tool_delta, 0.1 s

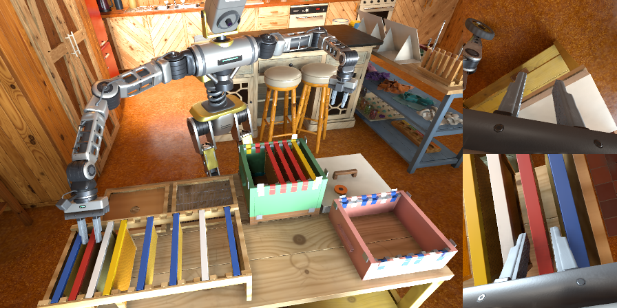R -452 668 458, 7 84 -54, -99 0 -12, 29. L 479 580 1102, 1 100 1, 78 0 -62, 36. Base. Camera 821, -2 62 79, 100 4 0

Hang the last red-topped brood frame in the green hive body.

R494500509500500500500 L500500500 B500500500
